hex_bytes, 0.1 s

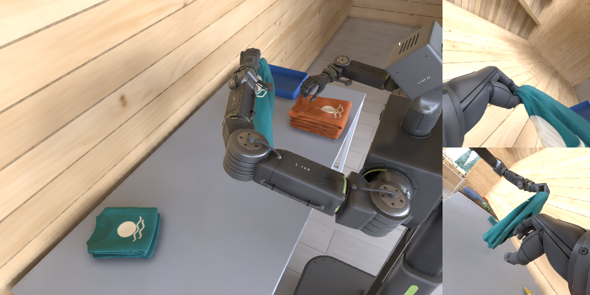R 328 769 1106, -53 77 -36, -63 -64 -44, 40, tips 12 13 105, 18 65 105, 3 66 105, -11 66 103, -23 68 92. L 96 540 1006, 18 57 80, -13 82 -56, 1, tips 14 -31 105, 17 -45 106, 4 -43 106, -10 -38 102, -23 -40 92. Base. Camera 981, -3 68 73, 100 5 0

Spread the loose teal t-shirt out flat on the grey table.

800800800800800800810800800800800800800800800800800800800800800800800800800800800800FEB800800800800800800800800800800800800800800800800800800
